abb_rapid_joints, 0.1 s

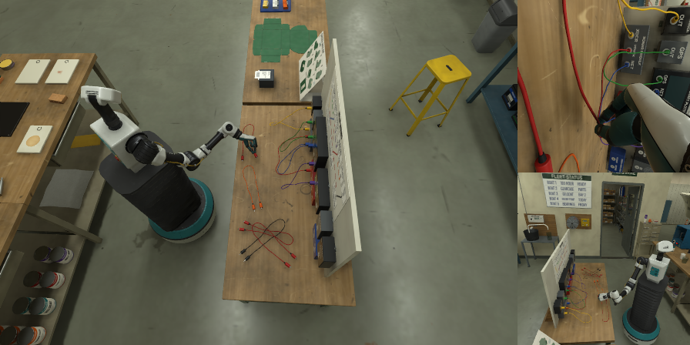R joints 29 4 73 -52 -76 8, 529 -420 56, -32 -70 -64, 91 -41 -1, 0, tips 14 39 125, 17 53 126, 6 45 63, -10 43 56, -22 42 51. Torso joints 324. Base. Camera -99 -1139 1562, 31 35 -88, 68 -74 -5
MoveAbsJ [28.8,4.0,72.6,-51.7,-76.3,7.5], vmax, fine, tool0;
g_MoveTo 0.0;
Set_thumb [14.5,39.4,124.6];
Set_index [16.6,53.3,126.0];
Set_middle [6.2,44.8,62.5];
Set_ring [-10.2,42.6,55.9];
Set_little [-21.8,41.6,51.0];
Set_torso [324.5];
Set_base [0.0,0.0,0.0];

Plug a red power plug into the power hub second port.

MoveAbsJ [27.6,6.7,71.8,-47.6,-69.6,5.5], vmax, fine, tool0;
g_MoveTo 0.4;
Set_thumb [20.1,76.8,104.5];
Set_index [24.0,16.7,103.9];
Set_middle [6.2,44.8,62.4];
Set_ring [-10.1,43.6,55.3];
Set_little [-21.2,41.0,51.1];
Set_base [0.0,-0.1,0.0];
